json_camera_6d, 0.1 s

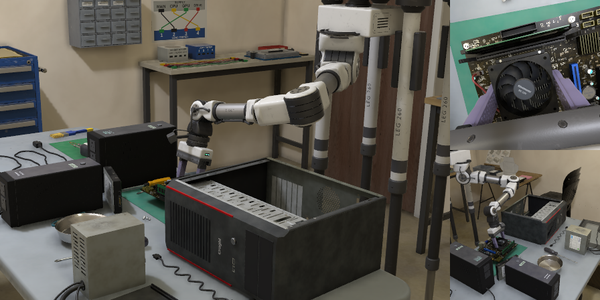R -111 104 1982, -22 97 11, -64 -23 74, 73. Base. Camera 731, 1 -96 -28
{"arm": {"position": [-0.111, 0.104, 1.982], "rotation": [-0.739, -0.091, -0.668, -0.637, -0.228, 0.736], "gripper": 0.073}, "base": [0.000, 0.000, 0.000]}

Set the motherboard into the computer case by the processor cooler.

{"arm": {"position": [-0.110, 0.081, 1.976], "rotation": [-0.738, -0.090, -0.669, -0.638, -0.231, 0.735], "gripper": 0.063}, "base": [0.000, 0.000, 0.000]}
